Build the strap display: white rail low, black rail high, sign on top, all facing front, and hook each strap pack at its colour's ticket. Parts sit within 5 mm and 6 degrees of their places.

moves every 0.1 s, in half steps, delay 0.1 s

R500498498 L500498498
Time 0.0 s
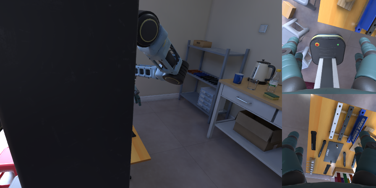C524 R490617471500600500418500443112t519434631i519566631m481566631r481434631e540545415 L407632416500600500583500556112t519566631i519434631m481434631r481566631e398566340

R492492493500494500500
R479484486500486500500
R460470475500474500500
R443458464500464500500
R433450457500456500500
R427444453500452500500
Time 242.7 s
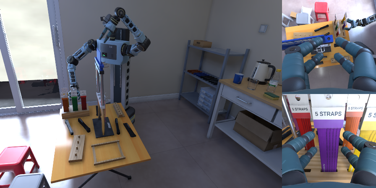C524 R357672596535503406406500465052t518466630i519534631m481534631r481466631e321613696 L432536566446584489480500598022t519519631i519481631m481480631r481519630e507544602

Rt500507499i500488498m500488498r500512498
Rt500504500i500496500m500496500r500504500
Rt500504501i500496501m500496501r500504501
Rt500503500i500496500m500495500r500505500
Rt500512497i500479494m500479494r500520494
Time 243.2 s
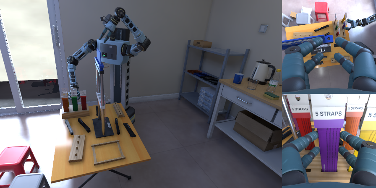C524 R357672596535503406406500465039t518473631i519528631m481527631r481473631e321613696 L432536566446584489480500598022t519519631i519481631m481480631r481519630e507544602

Rt500521492i500466485m500466485r500533486
R500494500t500524491i500463482m500463482r500537483
R502478500
R502460500i500464483m500464483
R502440500
R502428500
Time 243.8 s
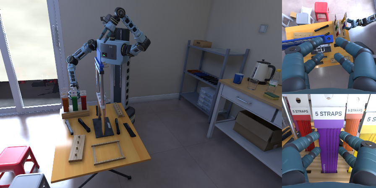C524 R357668596535503406406500465035t518474630i519526630m481526631r481474630e319611697 L432536566446584489480500598022t519519631i519481631m481480631r481519630e507544602

R502420500e468460522
R504416502
R513416517
R523416536
R538412557
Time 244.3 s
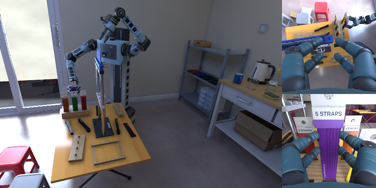C524 R358654596535504406406500465035t518474630i519526630m481526631r481474630e313603704 L432536566446584489480500598022t519519631i519481631m481480631r481519630e507544602

R549408572
R556402578
R557400576
R551408566
R542422553
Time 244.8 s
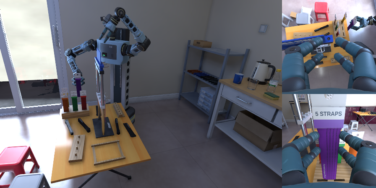C524 R366638608535504406406500465035t518474630i519526630m481526631r481474630e310598715 L432536567446584489480500598022t519519631i519481631m481480631r481519630e507544602

R529446536
hold
hold
hold
hold
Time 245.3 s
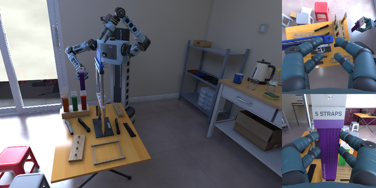C524 R371628615535504406406500465035t518474630i519526630m481526631r481474630e309593720 L432536566446584489480500598022t519519631i519481631m481480631r481519630e507544602

hold
B500501502
B499502508
B499504518
B498506528
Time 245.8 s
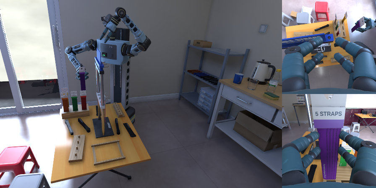C524 R374628614537503407407500462035t518474630i519526630m481526631r481474630e309593717 L436536566447584488477500597022t519519631i519481631m481480631r481519630e510544604

B498508537
B497510545
B496512554
B495514561
B495516568
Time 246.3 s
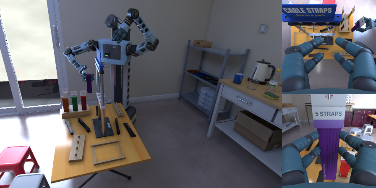C524 R392628605551503414414500449035t518474630i519526630m481526631r481474630e312593701 L460536568449584480463500593022t519519631i519481631m481480631r481519630e526544614

B495517574
B494517579
B493518582
B493519584
B494519586
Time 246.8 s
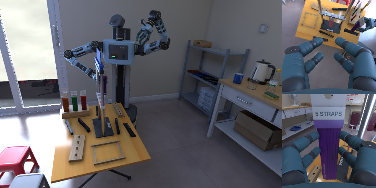C524 R434628597574503433433500426035t518474630i519526630m481526631r481474630e330593662 L510536582457584466437500578022t519519631i519481631m481480631r481519630e560544648

B494519586
B493519585
B493519583
B494518580
B494517576
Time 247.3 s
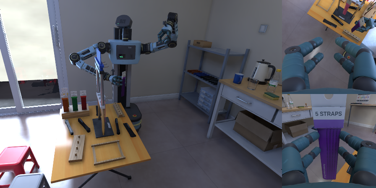C524 R475628602591503458458500409035t518474630i519526630m481526631r481474630e356593633 L552536610469584454417500555022t519519631i519481631m481480631r481519630e580544688

B495516571
B495514565
B496513557
B496511549
B497509541
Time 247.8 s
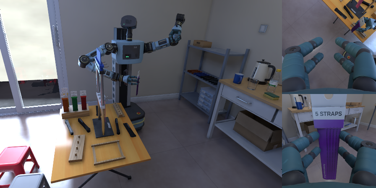C524 R501628612597503478478500402035t518474630i519526630m481526631r481474630e377593619 L575536635479584449407500537022t519519631i519481631m481480631r481519630e587544715

B498507532
B499505523
B499503513
hold
hold
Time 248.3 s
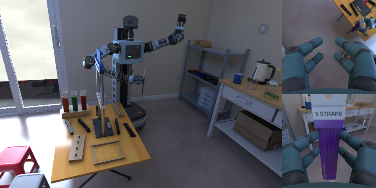C524 R512628618599503487487500401035t518474630i519526630m481526631r481474630e389593613 L584536648484584447404500529022t519519631i519481631m481480631r481519630e588544731

hold
hold
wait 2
R498502502 L498502502
R498508502e500510500 L498508502e500510498
R500522502e500524500 L498522502e500522498
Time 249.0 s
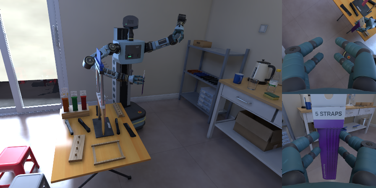C524 R512628618599503487487500401035t518474630i519526630m481526631r481474630e389593613 L583536648484584448404500529022t519519631i519481631m481480631r481519630e588544731

R500536502e500540500 L500536502e500538498
R500552500e502552500 L500552502e500552500
R500566500e504560500 L500566502e502562502
R498566500e504562500 L498566502e502562502
R498566502e502562500 L498566502e502562502
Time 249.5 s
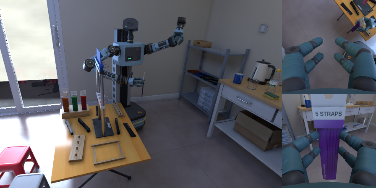C524 R512635618599503487487500401035t518474630i519526630m481526631r481474630e390600613 L583544648484584448404500529022t519519631i519481631m481480631r481519630e588551731

R498562502e502560500 L498560502e500560500
R498558502e500558500 L498556502e500558498
R500556500e502558500 L498556502e500558498
R500554500e500556500 L498554502e500556498
R500552500e500556500 L498554502e500554498
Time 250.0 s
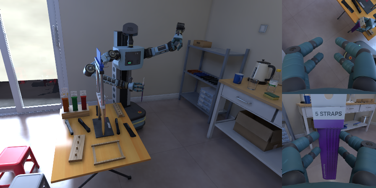C524 R512648618599503487487500401035t518474630i519526630m481526631r481474630e390614613 L583557648484584448404500529022t519519631i519481631m481480631r481519630e588564732

R498554502e500556500 L500554502e500556498
R498556502t500522493r500536483e500556500 L500556502e500556498
R498554502e500556498 L498554502e498554498
R500558500e500560498 L498558502e500558498
R500558500e500560500 L498556502e498560498
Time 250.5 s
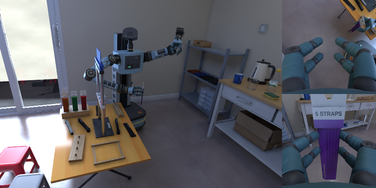C524 R512659618599503487487500401035t518474630i519526630m481526631r481474630e390624613 L583567648484584448404500529022t519519631i519481631m481480631r481519630e588575732

R500558500e500560500 L498558502e500560498
R500556502e500558500 L500556502e500558498
R498552502e500556500 L500552502e498554498
R498544502e498552500 L500542502e496550494
R498530500e498538500 L498530502e496536494
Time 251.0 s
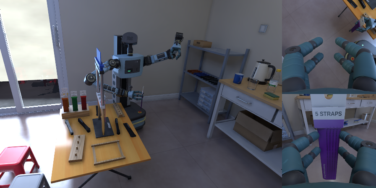C524 R512670618599503487487500401035t518474630i519526630m481526631r481474630e390635613 L583578648484584448404500529022t519519631i519481631m481480631r481519630e588586732

hold
hold
hold
R500500502
hold
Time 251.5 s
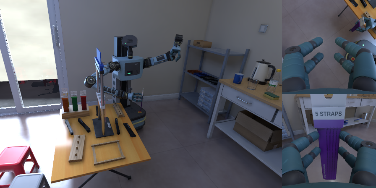C524 R512673617599503487487500401035t518474630i519526630m481526631r481474630e389638613 L583581648484584448404500529022t519519631i519481631m481480631r481519630e588588731

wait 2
R491480507500494494500
R485458515499486486500
R472428524500478476500
R466406530500470470500
R459390533503464466500
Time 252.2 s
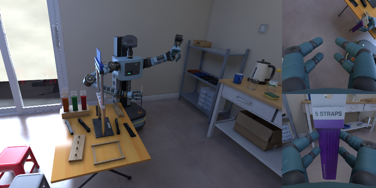C524 R509666620600496493493500400035t518474630i519526630m481526631r481474630e387635613 L583581648484584448404500529022t519519631i519481631m481480631r481519630e588589731

R457384535503460466500
R455384533505456466500
R456386531504454468500
R456390527506452470500
R454392523508450475500
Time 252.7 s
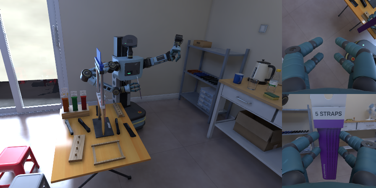C524 R501642626594473521522502402035t518474630i519526630m481526631r481474630e380623616 L583581648484584448404500529022t519519631i519481631m481480631r481519630e588589731

R455396517508448477500
R455400513507448480500
R455406509507446484500
R455410507507446486500
R458412503507446488500
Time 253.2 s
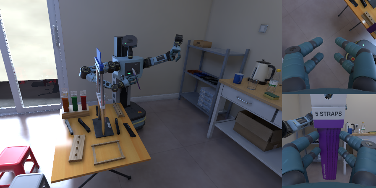C524 R492623629579461548553502415035t518474630i519526630m481526631r481474630e378618617 L583581648484584448404500529022t519519631i519481631m481480631r481519630e588589731

R458416499505446488500
R458420497505446490500
R458424495505446492500
R460426493504446494500
R460428493504446494500
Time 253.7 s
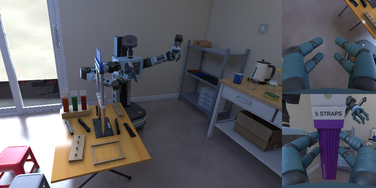C524 R484609629558456568577501436035t518474630i519526630m481526631r481474630e380618615 L583581648484584448404500529022t519519631i519481631m481480631r481519630e588589731

R463430491504446494500
R463434489504446496500
R463436489504446496500e549506464
R463440487502446496500
R463444487502446496500
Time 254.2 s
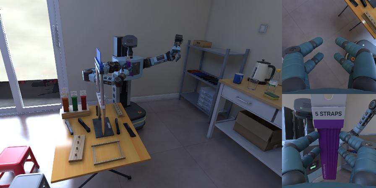C524 R476595627527453584595501470035t518474630i519526630m481526631r481474630e389620608 L583581648484584448404500529022t519519631i519481631m481480631r481519630e588588731

R465446485502446496500
R465450483502446498500
R465450481500446498500
R465454479500446498500
R465458479500446498500
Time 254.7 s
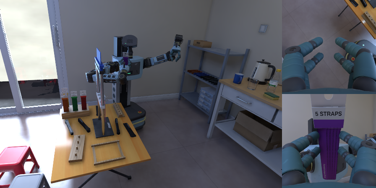C524 R468585624495453588600499505035t518474630i519526630m481526631r481474630e400621602 L583581648484584448404500529022t519519631i519481631m481480631r481519630e588588731

R468462478500446498500
R468464476498446496500
R470466474498446496500
R472470474496446496500e571532485
R474474472496446496500e583564492
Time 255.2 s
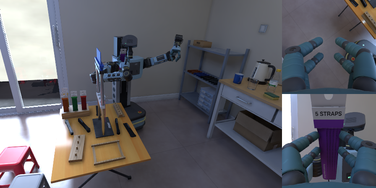C524 R462578619464454582592498539035t518474630i519526630m481526631r481474630e411621598 L583581648484584448404500529022t519519631i519481631m481480631r481519630e588588731

R474478466496446496500e596590501
R473484462496446496500e606594510
R473488458496446494500e609588518
R475494454496446494500e610578526
R478498450495446492500e610564532
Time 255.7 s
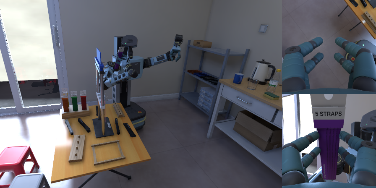C524 R457575612439458568575498566035t518474630i519526630m481526631r481474630e426634598 L583581648484584448404500529022t519519631i519481631m481480631r481519630e588588731

R480502448495448490500e608552536
R480506444495448490500e602542538
R482512443493448487500e593532539
R484516439493446487500e583524538
R489520437493446485500e573518538
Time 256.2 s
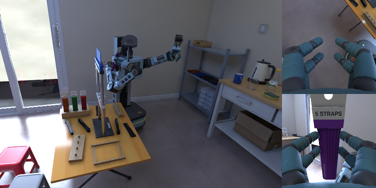C524 R452577600416467543546498589035t518474630i519526630m481526631r481474630e448645605 L583581648484584448404500529022t519519631i519481631m481480631r481519630e588588731

R491522433493446483500e569514539
R491526431495448482500e569514543
R491528429495448482500e571514547
R493532427497448480500e570516553
R494534423497448480500e568514557
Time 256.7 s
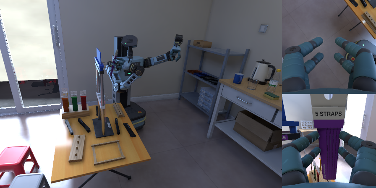C524 R450582586403478513514498599035t518474630i519526630m481526631r481474630e461648613 L583581648484584448404500529022t519519631i519481631m481480631r481519630e588589731

R494538421498448478500e560510555 L498498500
R494540421500448478500e543510543
R494542419500448478500e528510532
R496540421502450478500
R495536429503454480500
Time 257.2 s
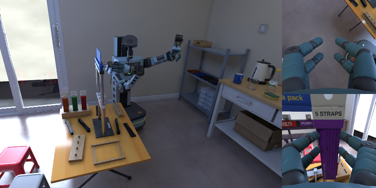C524 R449590570402492482482499598035t518474630i519526630m481526631r481474630e469650621 L583581648484584448404500529022t519519631i519481631m481480631r481519630e588588731

R496530442503462484500
R497520462503474488500
R498508478500484494500
R499502492
hold
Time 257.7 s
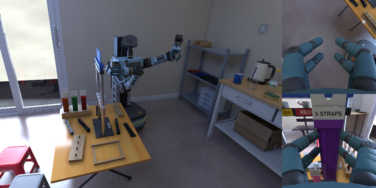C524 R449594562406499466466500594035t518474630i519526630m481526631r481474630e470651623 L583581648484584448404500529022t519519631i519481631m481480631r481519630e588588731

hold
R484500495500500500500
R471500490
R457502487500502500500
R453502484
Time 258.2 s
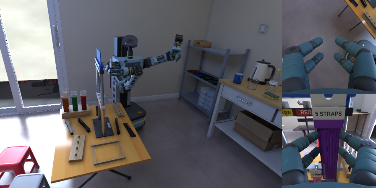C524 R447594561406499465465500594035t518474630i519526630m481526631r481474630e470651622 L583581648484584448404500529022t519519631i519481631m481480631r481519630e588588731

R455502487
R457504487500502500500
R463506489
R467508490
R469510490
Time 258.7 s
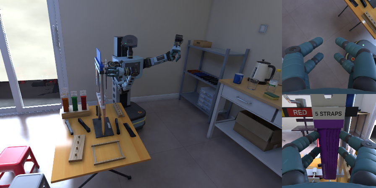C524 R439595558406499466466500594035t518474630i519526630m481526631r481474630e465653620 L583581648484584448404500529022t519519631i519481631m481480631r481519630e588588731

R471510490
R473512490
R477512492
R482508495
R488506499
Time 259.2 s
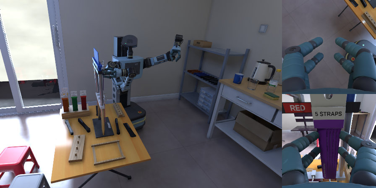C524 R435597556406499466466500594035t518474630i519526630m481526631r481474630e463655620 L583581648484584448404500529022t519519631i519481631m481480631r481519630e588588731

hold
hold
R496500500
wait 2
R502500502
R506500504
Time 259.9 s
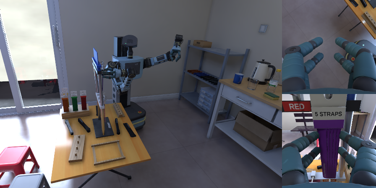C524 R434598556406499466466500594035t518474630i519526630m481526631r481474630e463655620 L583581648484584448404500529022t519519631i519481631m481480631r481519630e588588731

R510500505
R512500507
R514500507
R516498507
R516498507
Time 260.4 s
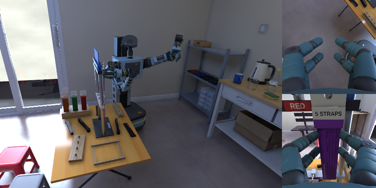C524 R437598557406499466466500594035t518474630i519526630m481526631r481474630e464655621 L583581648484584448404500529022t519519631i519481631m481480631r481519630e588588731

R516498507
R514500507
R514500507
R514500507
R516498507
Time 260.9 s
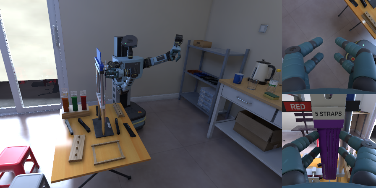C524 R440598558406499466466500594035t518474630i519526630m481526631r481474630e465655622 L583581648484584448404500529022t519519631i519481631m481480631r481519630e588588731

R519494509
R525490512
R529486514
R531484514
R531484514
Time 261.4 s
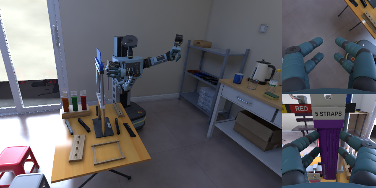C524 R444596560406499466466500594035t518474630i519526630m481526631r481474630e467653622 L583581648484584448404500529022t519519631i519481631m481480631r481519630e588588731

R531482514
hold
R512492507
R504496502
hold
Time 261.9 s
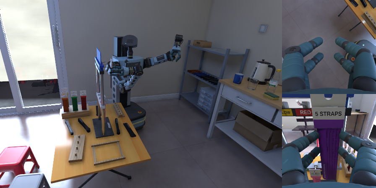C524 R449594562406499466466500594035t518474630i519526630m481526631r481474630e470651622 L583581648484584448404500529022t519519631i519481631m481480631r481519630e588588731

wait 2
R486502499
R476502498498500500500
R466504495
R462504495
R462504493
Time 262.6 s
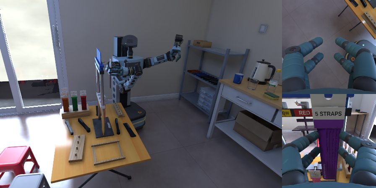C524 R446594562406499466466500594035t518474630i519526630m481526631r481474630e468652622 L583581648484584448404500529022t519519631i519481631m481480631r481519630e588588731

R462504493
R466502494
R468504494
R473504492
R477506490
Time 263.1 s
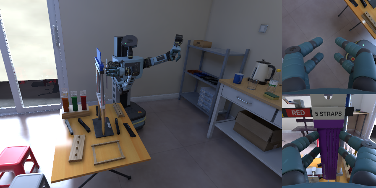C524 R440595560406499466466501594035t518474630i519526630m481526631r481474630e466654621 L583581648484584448404500529022t519519631i519481631m481480631r481519630e588588731

R477508490
R477508490
R475508490
R475504490
R480502493
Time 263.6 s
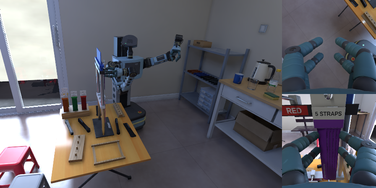C524 R436597558406499466466500594035t518474630i519526630m481526631r481474630e463655620 L583581648484584448404500529022t519519631i519481631m481480631r481519630e588588731

hold
hold
R496500500
hold
hold
hold
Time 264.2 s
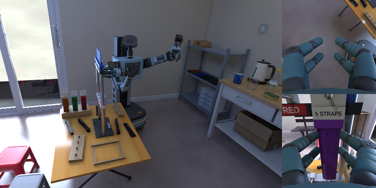C524 R434597557406499466466500594035t518474630i519526630m481526631r481474630e462655620 L583581648484584448404500529022t519519631i519481631m481480631r481519630e588588731

R500500498
R500500494
R503500492
R501500492
R500502494
R498502498
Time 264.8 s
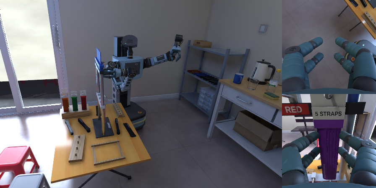C524 R434597556406499466466501594035t518474630i519526630m481526631r481474630e463655619 L583581648484584448404500529022t519519631i519481631m481480631r481519630e588588731

R498504502
R496506506
hold
hold
hold
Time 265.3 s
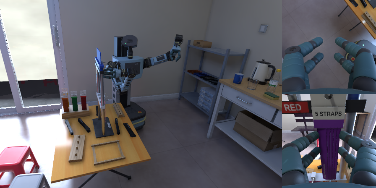C524 R434598556406499466466501594035t518474630i519526630m481526631r481474630e462655620 L583581648484584448404500529022t519519631i519481631m481480631r481519630e588588731

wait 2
Rt500516495i500472488m500472488r500529488
Rt500506499i500490498m500490498r500510498
Rt500499500i500501500m500501500r500499500
Rt500497500i500503500m500503500r500497500
Rt500497500i500503500m500503500r500497500
hold
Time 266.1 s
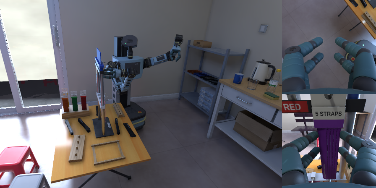C524 R434598556406499466466500594041t518471630i519528631m481528631r481471631e462655620 L583581648484584448404500529022t519519631i519481631m481480631r481519630e588588731

hold
Rt500499500i500502500m500502500r500498500
R500502502t500498500m500502500
R508514505i500502500m500502500r500498500
R519528509
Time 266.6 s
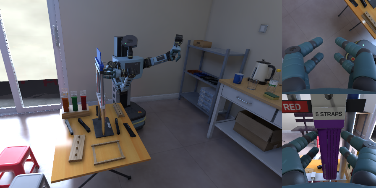C524 R434598556406499466466501594046t518469630i519531631m481531631r481469631e462656620 L583581648484584448404500529022t519519631i519481631m481480631r481519630e588588731

R539532519
R554526528500502500500
R551518542500504500500e524506530
R536512555500506500500
R499510572500510498500
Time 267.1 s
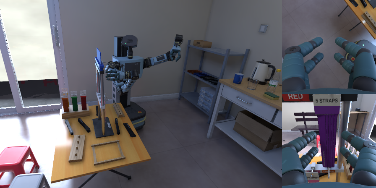C524 R442603561406499467467500594047t518468630i519531631m481531631r481468631e464658624 L583581648484584448404500529022t519519631i519481631m481480631r481519630e588588731

R460510585498512498500
R421510590498514498500
R393510590498516498500
R376510583500516498500
R364510574500516498500
